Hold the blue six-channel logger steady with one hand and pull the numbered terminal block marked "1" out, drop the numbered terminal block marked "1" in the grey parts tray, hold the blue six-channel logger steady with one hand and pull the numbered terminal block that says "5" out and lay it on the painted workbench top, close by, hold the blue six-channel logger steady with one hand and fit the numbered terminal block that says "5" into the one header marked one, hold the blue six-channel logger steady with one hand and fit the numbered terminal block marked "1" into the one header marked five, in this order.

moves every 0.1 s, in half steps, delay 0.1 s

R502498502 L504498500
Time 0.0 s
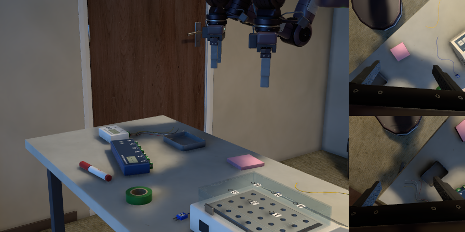C515 R532560623500600500483500401110e606537665 L558558543500600500483500401110e597453491

Le504516496
L502498502e511534491
Le513542491
Le508536495
Le508528495
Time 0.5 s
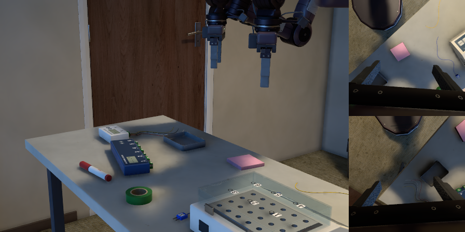C515 R532560623500600500483500401110e606537665 L558558543500600500483500401110e598458490

hold
Le502522498
hold
R504500502 Le504514496
hold
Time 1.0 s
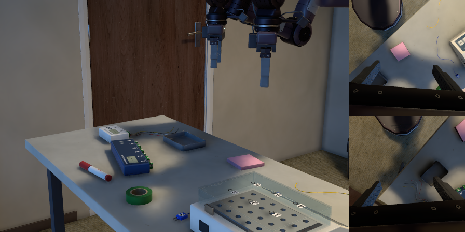C515 R532560623500600500483500401110e606536665 L558558543500600500483500401110e600463489

Le502514498
hold
hold
Le498506498
Re498494498 Le502514498
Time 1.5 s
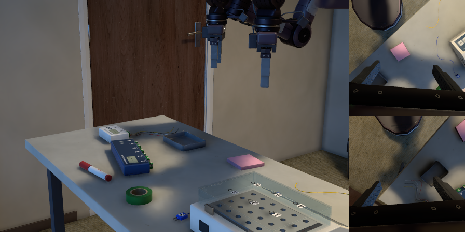C515 R532560623500600500483500401110e605537665 L558558543500600500483500401110e601465489

hold
hold
hold
Re496496498 Le500510500
hold
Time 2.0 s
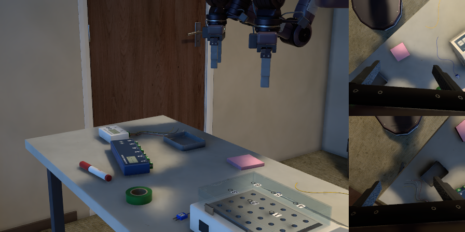C515 R532560623500600500483500401110e605537665 L558558543501600500483500401110e601466488

hold
hold
Le498504502
hold
Re496498498 Le502512500
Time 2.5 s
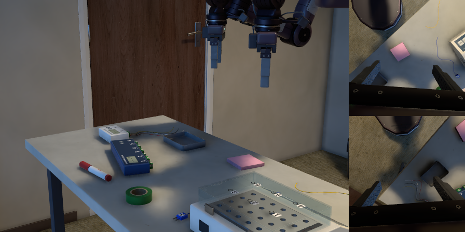C515 R532560623500600500483500401110e605537665 L558558543500600500483500401110e602468488

hold
R502498502500500500460 L500498502500500502492
R498494498500492504460 L494496504500504500500
R502498502500500500460 L502498502500500500500
R506502504
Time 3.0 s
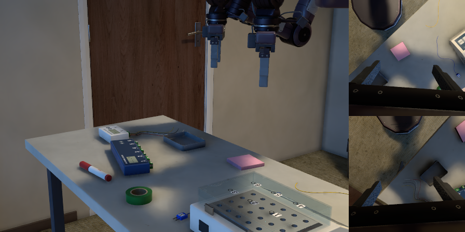C515 R531559623499600501485501401105e605537665 L557558543500600500482500402103e601469488

R506502504498502498460
R504498502500500500460
R502498500500500502460
R502498500500500502460
R502500502500500500460
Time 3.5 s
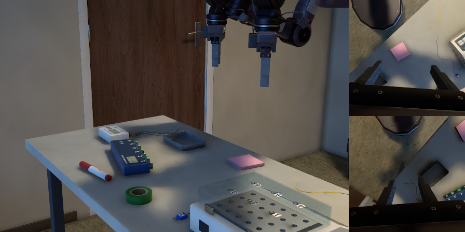C515 R532560623500600500483500402040e605537665 L558558543500600500483500401102e602469488

R502498502500500500467
hold
R504498502
L498498502500502500500
L486494503500506500500
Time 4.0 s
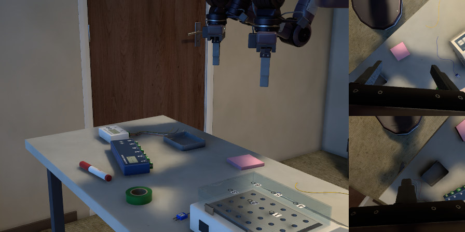C515 R532560623500600500483500402000e605537665 L558558543500600500483500402102e602469488

L463488507500514500500
L435482509500524500500
L413478511500530500500
L399474514498536500500
L392472516500538502500
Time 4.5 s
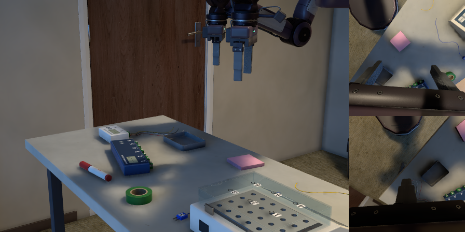C515 R532560623500600501483501402000e605537665 L541554545500600500463501407102e591470491

Re496498498 L390472516500540502500e419478542
L392472516500540500500e416456552
L391470514500538502500e419442560
L391470514500538502500e425438568
L391470514498540502500e426442581
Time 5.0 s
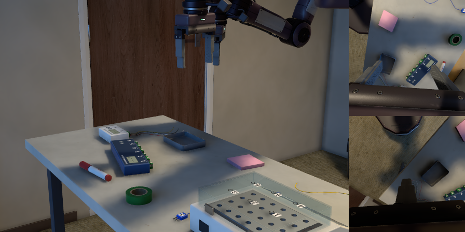C515 R532560623500600501483500402000e605537666 L510547549501600501432501427102e569462504

L391470514498540502500e429458589
L389470514500540502500
L395474512500538502500
L407478511500534502500
L425480510500528502500
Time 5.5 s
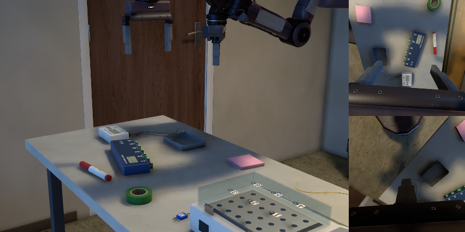C515 R532560623500600501483500402000e605537666 L479540552501600500410501457102e550452528

L506498502500500500500
L538506497
hold
hold
hold
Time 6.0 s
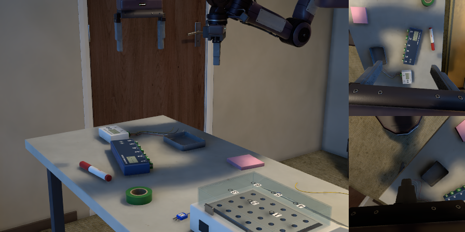C515 R532560623500600501483501402000e605537666 L477539552500600501408501460102e548453534

hold
hold
R500500504502500502500
R498500506506500504500
R491502507512498507500e490496503
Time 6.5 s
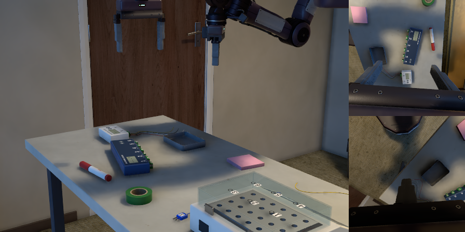C515 R531560624499600502483501402000e605537666 L477539552501600500408501460102e548453534

R481500509515492513500e488494505
R468492502516478521500e481492513
R455476487522458532500e468486522
R448464466525440542500e460480527
R452456446529422544500e455476533
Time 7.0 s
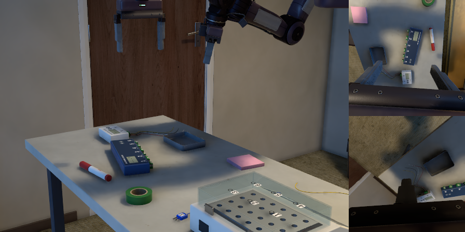C515 R522557622476596516504517402000e601535670 L477539552501600500408501460102e548453534

R465448429533406541500
R482444424535402535500
R497444430536408527500
R507448434536414523500
R515450435540416525500e473476518
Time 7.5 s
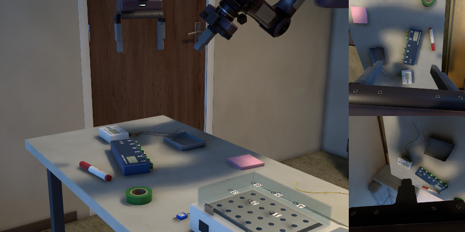C515 R515544603437577505563555446000e590528677 L477539552501600501408501460102e548453534

R523454436544416527500e472474522
R531460438548416530500e475474518
R537466439550418532500e475474516
R542472443550422532500e477474514
R548478450550426532500e479474514
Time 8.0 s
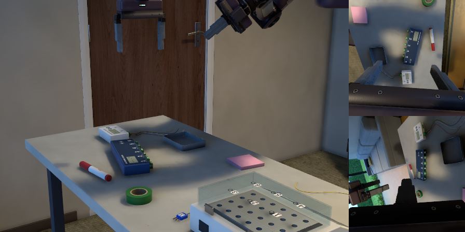C515 R522533585424561480555578529000e582521683 L477539552501600501408501460102e548453534

R554484456548430534500e483476515
R553492462546434534500e485478515
R553496468544440533500e485478513
R552500472540446531500e487480511
R548502478536452529500e489484511
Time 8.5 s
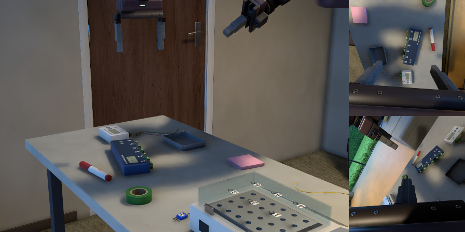C515 R536530574426552457496560580000e576513687 L477539552501600500408501460102e548453534

R543504485530458524500e493486512
R539504489527464520500e493488510
R533504492521470518500e495490508
R525504494515478513500e500498506
R516504497509486509500e502500504
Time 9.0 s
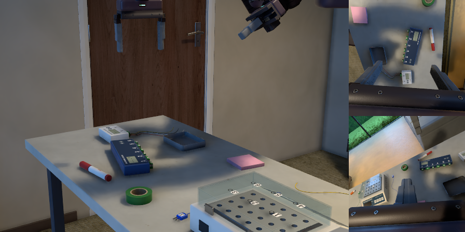C515 R546532570433550446457534584000e573508689 L477539552501600501408501460102e548453534

R510500501
R506500502502498502500
hold
hold
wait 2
R504498502
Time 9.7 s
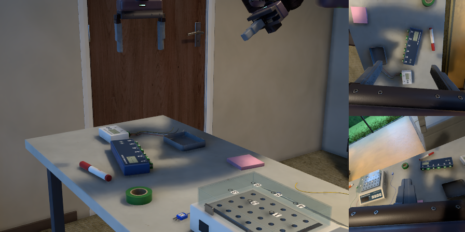C515 R547532569434550444453529583000e573508689 L477539552501600501408501460102e548453534

R506496504
hold
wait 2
L504500502
R504506500e502512500 L504506502e497506510
R504518502e502522500 L506514502e497516510
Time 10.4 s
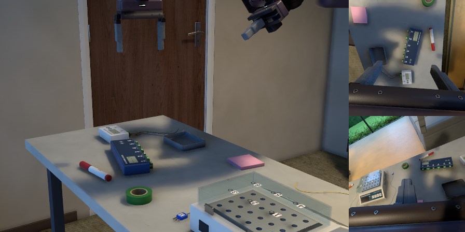C515 R547532570434550444453529583000e573508690 L477540552501600501408501460102e548453534

R502526502e502532502 L504524502e495530508
R502534502e502538502 L504532502e495540508
R502542502e500540502 L504542502e495546508
R502550502e498538502 L504550502e495550508
R502548500e498538502 L504548502e495550508
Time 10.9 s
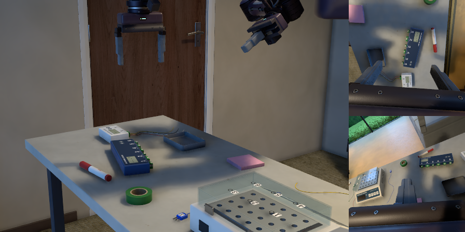C515 R547542570434550444453529583000e573515690 L477549552501600500408501460102e548461534

R504542500e502542500 L504540500e495546508
R504536502e504544502 L504532500e495540508
R504536502e502540502 L504534502e495540510
R504536502e502540502 L504536502e495542510
R502534502e502542502 L504536502e495542508
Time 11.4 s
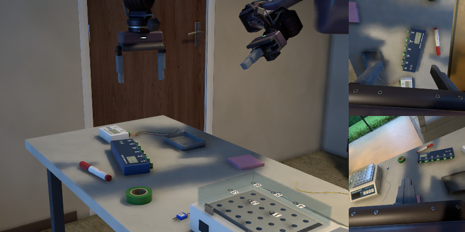C515 R547554570434550444453529583000e573525690 L477561552501600501408501460102e547472534

R502538502e502542502 L504536502e495542508
R504538502e502540502 L504536502e495542508
R504536502e502540502 L504534502e495542508
R502534502e502540502 L504534500e495540508
R502534502e502540502 L504534500e497540508
